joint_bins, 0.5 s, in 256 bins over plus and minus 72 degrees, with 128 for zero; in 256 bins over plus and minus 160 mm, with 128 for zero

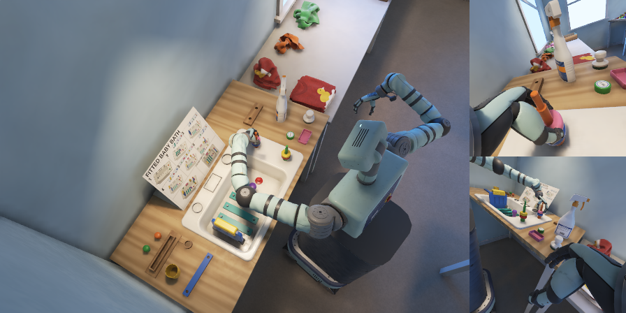R joints -31 64 50 116 148 -100 12, 267 -428 209, -21 38 -90, 87 50 0, 56, tips 13 5 105, 18 73 105, 4 73 106. L joints 82 41 -71 70 127 -56 12, 587 24 159, -30 -31 -90, -71 71 -1, 34, tips 13 -16 104, 17 -60 105, 3 -64 106. Torso joints 229. Base. Camera -4 644 1597, 37 -29 -88, -72 -69 -8

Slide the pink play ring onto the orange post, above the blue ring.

128 128 128 128 128 128 128 178 128 128 128 128 128 128 128 128 128 128 128 128 128 128 128 128 159 128 143 129 128 116 128 128 117 129 128 128 128 128
